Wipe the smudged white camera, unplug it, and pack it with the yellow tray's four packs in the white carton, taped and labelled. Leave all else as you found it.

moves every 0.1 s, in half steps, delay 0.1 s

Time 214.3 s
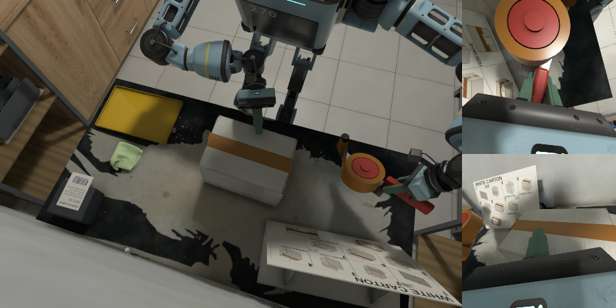C567 R516692351506528404400501494000e438678423 L610703311462590520571515569022e655649372

L549588502536492495500
L541596499519496497500
L535596499507498498500
L529592497504500500500
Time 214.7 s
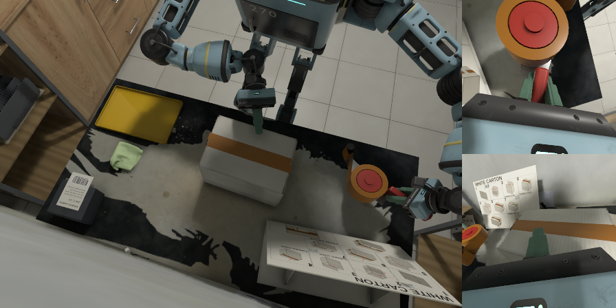C567 R516692351506528404400501494000e438678423 L619724310463586534568501573022e646658366

L520578497
L509558499
L504534501499500497538
L501514503
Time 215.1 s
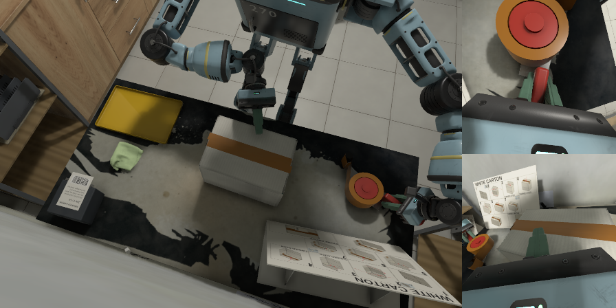C567 R516692351506528404400501494000e438678423 L622737310463586535568500573023e640664363

hold
L503502499498500499500
hold
hold
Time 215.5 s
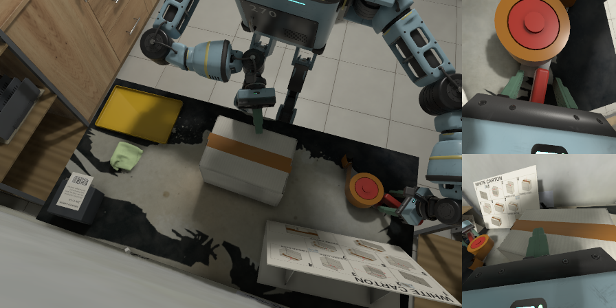C567 R516692351506528404400501494000e438678423 L622737310464587534568500573060e640665364

R470500499501504492534 L501480496
R421500494503514475500e447504546 L508444490
R384502493504520463500e429502566 L501418492501494496460
R374502493505520461500e427498575 L485412500501484492460e541452516
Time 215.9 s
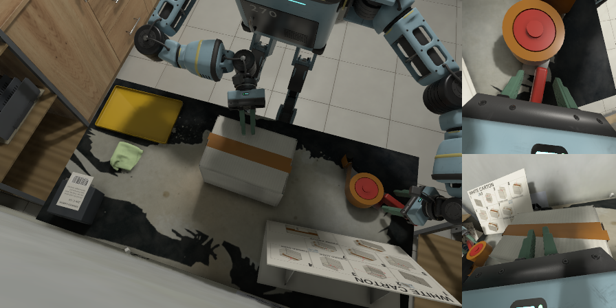C567 R505692350502529404401513501024e433678428 L623729309464587534568500573059e642662364

R382502494504518463500e436496574 L461426512501472486460e546454525
R391500493503518465500e447492567 L439444523503460482462
R393502492502520467500e456492562 L424456530504454478500
R387502492501520464500e460490564 L411458534505448476500
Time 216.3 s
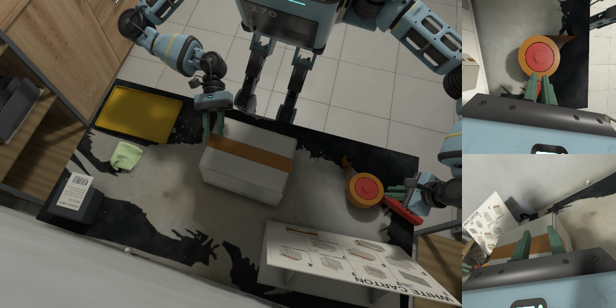C567 R476692348496532405411543518034e416677447 L610713313468591526543490590000e653651370

R381502491501522464500e462486564 L406456536505444476500
R374502491502522462500e468484560 L404452537503442477500
R376502492500522461500e473484556 L404452537502440479500
R376506492500524463500e478484549 L403454539501440481500
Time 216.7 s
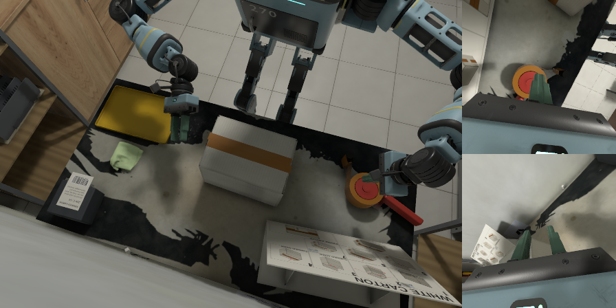C567 R448693346491535407432566531034e409673461 L589703321475595516499483599000e653648370

R378508493500524463500e482486540 L402452536498440482500
R378514493500524463500e487490533 L404452535498438482500
R376518492498524462500e492494527 L404452537500438485500
R378522493498524462500e495494517 L404452537496438488500
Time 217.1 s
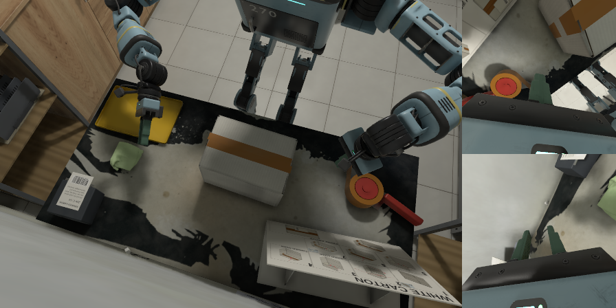C567 R421695344484538409460582541034e406671468 L567692329483598506453487587000e644645362

R377528494498524462500e496496509 L404452537494438489500
R378526493495524464500e497496501 L404450537493438491500
R380526493495526464500e499494491 L404452537493438491500
R380526493497526464500 L404452537492436493500
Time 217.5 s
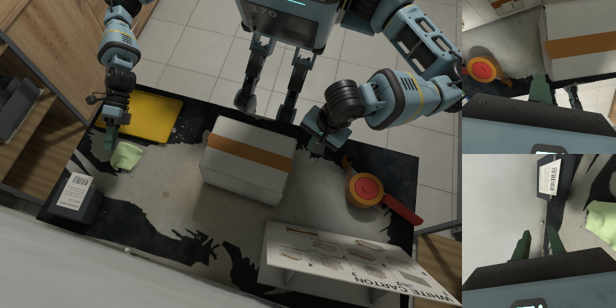C567 R394701343479540411494590543034e406670468 L546681338491600495418496557000e625640352

R391522493495522468500 L414456533491442494500
R437512497496514483500 L449476521495466496500
R483502500
R503500499502500501500 L502500501
